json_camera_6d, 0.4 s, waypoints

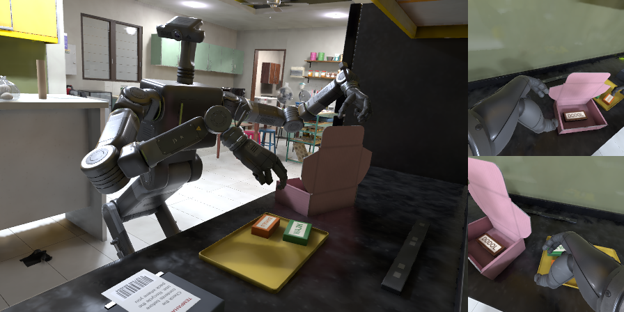R 99 67 871, 27 76 60, 77 20 -60, 56, tips 15 12 125, 24 83 126, 7 82 126, -10 40 66, -21 39 60. L 426 -143 1150, -54 79 -30, -70 -22 68, 60, tips 15 -9 124, 24 -84 126, 6 -84 125, -10 -40 66, -21 -39 60. Base. Camera 371, 8 -97 -23
{"right": {"position": [0.099, 0.067, 0.871], "rotation": [0.574, -0.623, 0.531, 0.773, 0.199, -0.602], "gripper": 0.056, "thumb": [0.015, 0.012, 0.125], "index": [0.024, 0.083, 0.126], "middle": [0.007, 0.082, 0.126], "ring": [-0.010, 0.040, 0.066], "little": [-0.021, 0.039, 0.060]}, "left": {"position": [0.426, -0.143, 1.150], "rotation": [-0.477, -0.573, -0.667, -0.697, -0.216, 0.684], "gripper": 0.060, "thumb": [0.015, -0.009, 0.124], "index": [0.024, -0.084, 0.126], "middle": [0.006, -0.084, 0.125], "ring": [-0.010, -0.040, 0.066], "little": [-0.021, -0.039, 0.060]}, "base": [0.000, 0.000, 0.000]}

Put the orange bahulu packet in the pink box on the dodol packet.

{"right": {"position": [0.079, 0.115, 0.781], "rotation": [0.408, -0.659, 0.632, 0.898, 0.166, -0.407], "gripper": 0.056, "thumb": [0.015, 0.012, 0.125], "index": [0.024, 0.082, 0.126], "middle": [0.007, 0.082, 0.126], "ring": [-0.010, 0.040, 0.066], "little": [-0.021, 0.039, 0.060]}, "left": {"position": [0.426, -0.143, 1.150], "rotation": [-0.477, -0.572, -0.667, -0.696, -0.217, 0.684], "gripper": 0.060, "thumb": [0.015, -0.009, 0.124], "index": [0.024, -0.084, 0.126], "middle": [0.006, -0.084, 0.125], "ring": [-0.010, -0.040, 0.066], "little": [-0.021, -0.039, 0.060]}, "base": [0.000, 0.000, 0.000]}
